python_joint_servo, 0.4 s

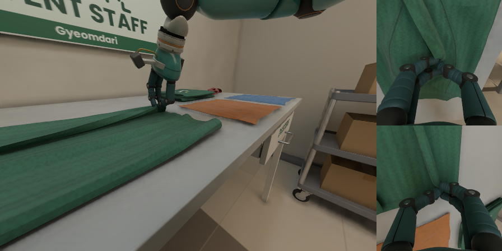R joints 110 81 -77 128 70 -71 69, 523 -191 832, 43 7 -90, 89 15 44, 0, tips 0 -4 141, 12 8 144, -12 8 145. L joints 107 104 -70 141 -74 83 -108, 333 280 846, -7 -2 -100, -98 -16 7, 0, tips 0 3 142, 12 -8 145, -12 -1 143. Torso joints 339. Base. Head -34 20. Camera 166 -52 901, 78 -53 -34, -56 -83 0
right.servo_j([1.928, 1.410, -1.349, 2.230, 1.227, -1.243, 1.198])
right.gripper.move(0.000)
right.move_thumb(0.000, -0.004, 0.141)
right.move_index(0.012, 0.008, 0.144)
right.move_middle(-0.012, 0.008, 0.145)
left.servo_j([1.866, 1.811, -1.228, 2.468, -1.289, 1.446, -1.883])
left.gripper.move(0.000)
left.move_thumb(0.000, 0.003, 0.142)
left.move_index(0.012, -0.008, 0.145)
left.move_middle(-0.012, -0.001, 0.143)
torso.move(0.339)
base.move(0.000, 0.000, 0.000)
head.move(-0.598, 0.350)

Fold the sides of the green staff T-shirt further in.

right.servo_j([1.924, 1.410, -1.351, 2.231, 1.224, -1.241, 1.198])
right.move_thumb(0.000, 0.011, 0.132)
right.move_index(0.012, -0.006, 0.137)
right.move_middle(-0.012, -0.008, 0.137)
left.servo_j([1.849, 1.806, -1.238, 2.467, -1.302, 1.435, -1.884])
left.move_thumb(0.000, -0.014, 0.132)
left.move_index(0.012, 0.010, 0.137)
left.move_middle(-0.012, 0.009, 0.137)
head.move(-0.597, 0.351)
